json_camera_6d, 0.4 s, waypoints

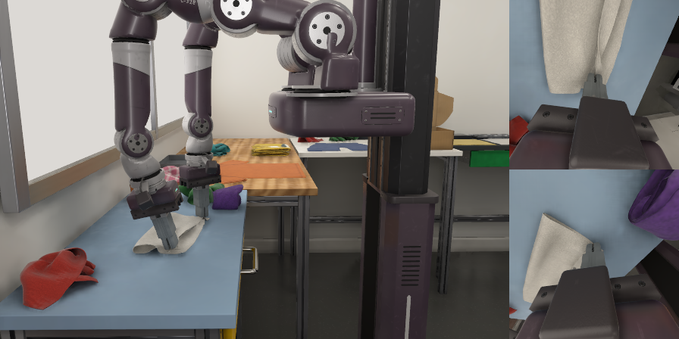R -136 108 1104, 2 98 20, 80 -14 58, 2. L -176 149 890, 25 91 32, 97 -22 -13, 2. Base. Camera 1136, -1 -98 -19
{"right": {"position": [-0.136, 0.108, 1.104], "rotation": [-0.598, -0.144, 0.789, 0.802, -0.136, 0.582], "gripper": 0.002}, "left": {"position": [-0.176, 0.149, 0.890], "rotation": [0.052, -0.347, 0.937, 0.967, -0.216, -0.133], "gripper": 0.002}, "base": [0.000, 0.000, 0.000]}

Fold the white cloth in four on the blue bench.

{"right": {"position": [-0.137, 0.109, 1.105], "rotation": [-0.597, -0.144, 0.789, 0.802, -0.136, 0.582], "gripper": 0.003}, "left": {"position": [-0.176, 0.150, 0.890], "rotation": [0.052, -0.346, 0.937, 0.967, -0.216, -0.133], "gripper": 0.002}, "base": [0.000, 0.000, -0.001]}
